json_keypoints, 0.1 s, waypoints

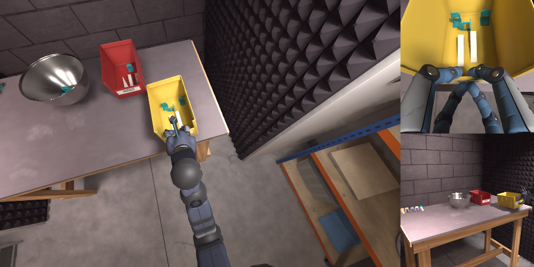R 466 4 86, 68 0 -74, -52 -71 -48, 18, tips 0 -21 146, 16 -3 146, -3 13 143, -12 3 143. Base. Camera 253 -16 613, 35 -10 -93, -29 -96 0
{"arm": {"points": [384.6, 4.0, 174.2, 475.8, 18.0, 95.1, 456.1, -9.0, 76.9], "thumb": [0.0, -21.3, 145.7], "index": [15.7, -3.1, 145.9], "middle": [-3.3, 12.7, 143.1], "ring": [-12.3, 3.4, 143.1]}, "base": [0.0, 0.0, 0.000]}

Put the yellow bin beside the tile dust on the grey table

{"arm": {"points": [397.6, 4.2, 147.5, 485.8, 12.1, 65.9, 475.3, -2.6, 55.7], "thumb": [0.0, -12.8, 141.6], "index": [2.7, 0.2, 138.9], "middle": [-0.1, 2.9, 138.7], "ring": [-3.7, 0.1, 138.7]}, "base": [0.0, -0.7, 0.000]}
